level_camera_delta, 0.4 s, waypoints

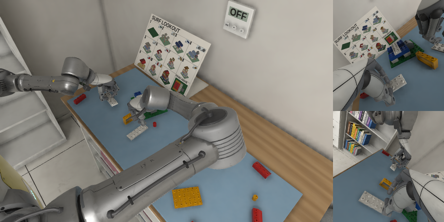R -118 718 620, 1 100 1, -65 0 76, 3, tips 17 37 122, 19 65 124, 7 47 80, -11 43 71. L -266 727 771, -1 100 0, -79 -1 -61, 5, tips 17 -36 123, 18 -66 124, 7 -48 68, -11 -46 61. Base. Camera 1585, 0 73 69, 100 0 0

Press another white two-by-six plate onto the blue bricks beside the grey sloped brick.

R496508481499496501508t499495500i499505500m500500500r500500500 L535488498500537500495t501489496i502511495m500500501r500500500 B500500500
